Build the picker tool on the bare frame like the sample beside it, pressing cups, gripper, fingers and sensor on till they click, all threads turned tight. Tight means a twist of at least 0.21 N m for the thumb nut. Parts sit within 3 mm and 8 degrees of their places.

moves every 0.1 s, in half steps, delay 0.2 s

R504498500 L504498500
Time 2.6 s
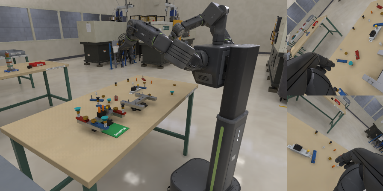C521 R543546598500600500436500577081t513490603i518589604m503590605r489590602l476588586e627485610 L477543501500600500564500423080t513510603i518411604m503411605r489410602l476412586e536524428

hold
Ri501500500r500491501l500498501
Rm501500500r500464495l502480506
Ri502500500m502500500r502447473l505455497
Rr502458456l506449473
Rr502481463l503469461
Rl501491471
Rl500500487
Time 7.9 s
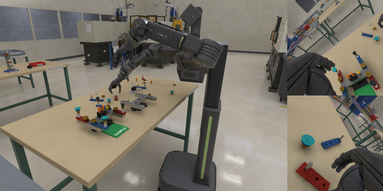C521 R444618578500600500402501483047t513509605i520569605m505569605r492534556l482533550e523544624 L477543465500600500593500464080t513510603i518411604m503411605r489410602l476412586e564524429

hold
hold
R504496502
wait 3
R504514502t500504500i500497500m500497500e500522500
R504530502t500507500e502538500
R504542502t502526494i499488498m500488497r500500498l500500498
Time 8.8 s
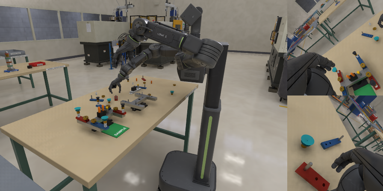C521 R444618579500600500402500483047t513509605i520569605m505569605r492534556l482533550e523544624 L477543465500600500593500464080t513510603i518411604m503411605r489410602l476412586e564524429

R504544502t500502500i500499500m500499500r500499500l500499500
R504538500i501501500m500500501
R504528500r500500501
R504516500
Rt500498500
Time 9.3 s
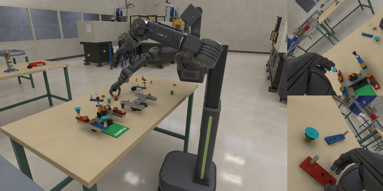C521 R444625579500600500401500483032t513519604i519564605m505564605r492533555l482532550e524551623 L477543465500600500593500464080t513510603i518411604m503411605r489410602l476412586e564524429

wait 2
Rm500501500
hold
R502502502t500505500i500496500m500495500
hold
R500504502t500505500i500495500m500495500
Rt500505500i500496500m500495500
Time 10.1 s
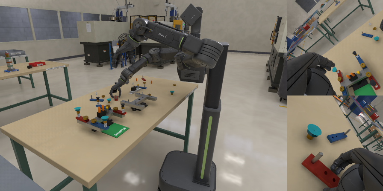C521 R444627579500600500401500483034t513516605i520563605m505562605r492534556l482532550e524552623 L477543465500600500593500464080t513510603i518411604m503411605r489410602l476412586e563524429

Rt500506500i500496500m500495500
Ri500496500m500495500
Rt500507500i500496501m500495500
Rt500507499i500496500m500495500
Rt500503499i500495500m500499500
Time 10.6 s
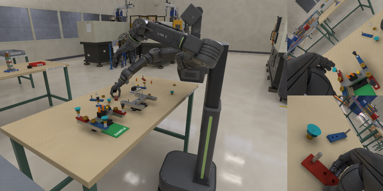C521 R444627579500600500402500483025t513519605i520557605m505555605r492534556l482532550e524552623 L477543465500600500593500464080t513510603i518411604m503411605r489410602l476412586e563524429

hold
Rt500512497i499495499m500495498r500500499
Rt501522494i498492497m500491496r500500497l501501498
Rt503528491i498489496m499488495
hold
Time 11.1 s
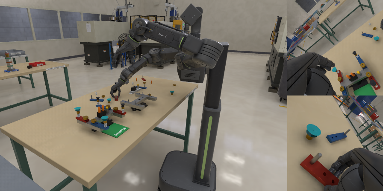C521 R444627579500600500401500483020t512520605i520553606m505553605r492534555l482532550e524552623 L477543465500600500593500464080t513510603i518411604m503411605r489410602l476412586e563524429

R504498502t503526491m499488495r500500498l501500498
R504474500i498488496r500500498
R510446498500498500500t503525491r500500498l500500498
R534422485498488500500
R563418474498478500500r500500498l500500498e512434548
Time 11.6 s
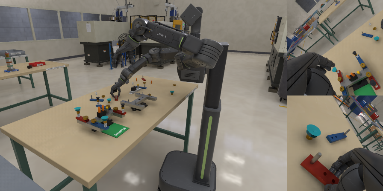C521 R444626579500600500401500483018t512522605i520553605m505553605r492534552l483533547e524552623 L477543465500600500593500464080t513510603i518411604m503411605r489410602l476412586e563524429

R589430461498468498500e520436551
R605446453498462498500e519444545
R612460448498460498500r500501498l500501499e519456539
R616466446498458496500
R618468446498458496500
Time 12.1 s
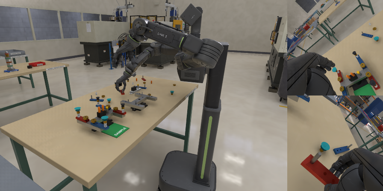C521 R458612572500600499406500465018t513522605i520553606m505553605r492533549l482533544e526540632 L477543465500600500593500464080t513510603i518411604m503411605r489410602l476412586e564524429

R618468446498458496500
R618468446496456496500e512470516
R618468446496456498500r500501499l500501499e510470510
R618470446496456498500e508470506
R618470446496458496500
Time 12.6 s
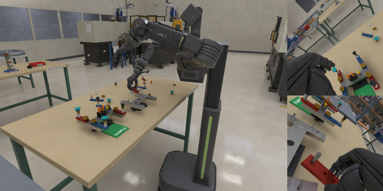C521 R482605561502600498421500439018t513522605i520553606m505553605r492534548l482534544e530533638 L477543465500600500593500464080t513510603i518411604m503411605r489410602l476412586e564524429

R618474446496458496500
R612482448498458496500
R587504461498468498500
R555526476498480498500
R528528489
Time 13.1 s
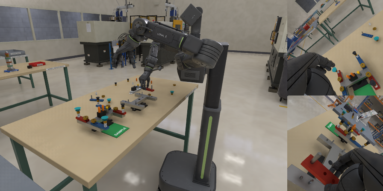C521 R505600549503600497442500418018t513522605i520553606m505553605r492535547l482535543e531529639 L477543465500600500593500464080t513510603i518411604m503411605r489410602l476412586e563524429

hold
R504506500
hold
hold
hold
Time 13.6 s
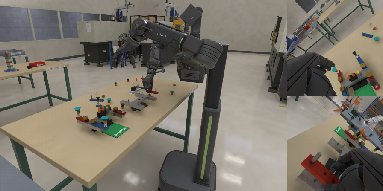C521 R510604547504600497447500415018t513522605i520553606m505553605r492535547l482535543e530532638 L477543465500600500593500464080t513510603i518411604m503411605r489410602l476412586e563524429

R502502502500498500500
R502506502500496502500
R502510502500494504500
R504512502498494504500
R504512502
R504514502
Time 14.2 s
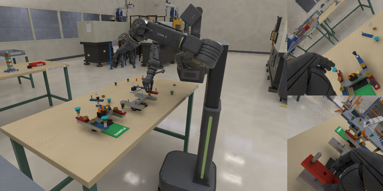C521 R510605547504600497449499414018t513522605i520553606m505553605r492535547l482535543e530533638 L477543465500600500593500464080t513510603i518411604m503411605r489410602l476412586e563524429

R502514502
R502514502
R502514502e496502492
R502514500e496504492
R502512500e496504492
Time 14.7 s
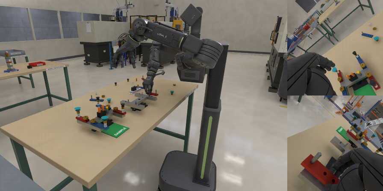C521 R510608547503600496450498413018t513522605i520553606m505553605r492535547l482535543e530536638 L477543465500600500593500464080t513510603i518411604m503411605r489410602l476412586e563524429

R504512502e498510496
R502512502e498510496
R502514502e498512496
R502510502e498510496
Re500510500
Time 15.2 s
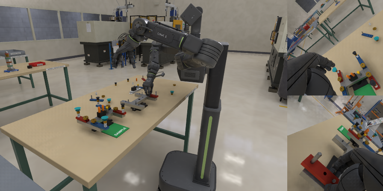C521 R510611547503600496450498413018t513522605i520553606m505553605r492535547l482535543e529537637 L477543465500600500593500464080t513510603i518411604m503411605r489410602l476412586e563523429

hold
hold
L502498502
hold
Rt501515496i499492498m500492497
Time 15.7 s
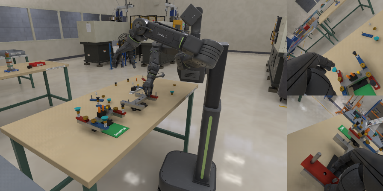C521 R510612547503600496450498413018t513522605i520553606m505553605r492535547l482535543e529539638 L477543465500600500593500464080t513510603i518411604m503411605r489410602l476412586e563524429

Rt500503500i500499500m500499500
R502498502t500499500i500501500m500501500
Rt500499500i500502500m500502500
Rt500499500i500502500m500502500
R502496500t500498500i500502500m500502500
R504486502t500494500i500507500m500507500r500500501l500499502
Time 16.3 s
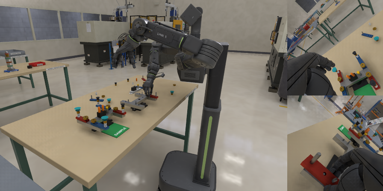C521 R510612547503600496450498413022t513520605i520555606m505554606r492535547l482535543e529538638 L477543465500600500593500464080t513510603i518411604m503411605r489410602l476412586e563524429

R504460504t500490500i500512500m500513500r500499503l501498503
R503442522500502500500i500512500m500512500l500498504
R498440558502506502500t500495499i500507499r500499505
R497456596502512500500
R496480622502516500500r500500504l501500501e571462586
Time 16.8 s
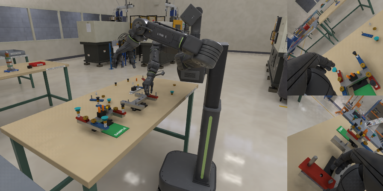C521 R510609548503600496450498413040t513512605i520565606m505564606r492535549l482534545e530534639 L477543465500600500593500464080t513510603i518411604m503411605r489410602l476412586e563524429

R494498634500518500500l501500503e579476586
R494510638502518500500l500500501
R494514638502518500500r500500501l500500502
R494514636502518500500
R494516636502518500500e598520575
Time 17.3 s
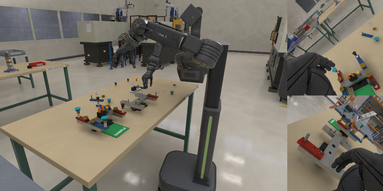C521 R508603572502600497441498419047t513509604i520569605m505569606r492534555l482533549e545527655 L477543465500600500593500464080t513510603i518411604m503411605r489410602l476412586e563524429

R494516638502518500500e602540569
R494516640502520500500e608556565
R494516640502520500500e600544549
R494516638502518500500
R494516636502518500500
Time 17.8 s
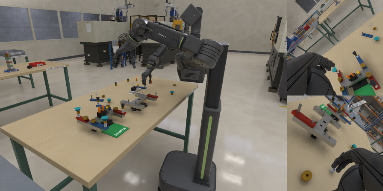C521 R506606600501600497431499428047t513509604i520569605m505569606r492534555l482533550e565531670 L477543465500600500593500464080t513510603i518411604m503411605r489410602l476412586e563524429

R492514636502518500500
R492514638502518500500
R492514638502518500500
R494516638502518500500
R494514636502518502500e536514505
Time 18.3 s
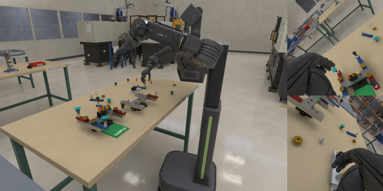C521 R505609626501600497423499437047t513509604i520569605m505569606r492534555l482533550e583538677 L477543465500600500593500464080t513510603i518411604m503411605r489410602l476412586e563524429

R494516636502518502500e524512503
R492514636504518502500
R492514636504520500500
R492514636502520500500
R492514636502520500500
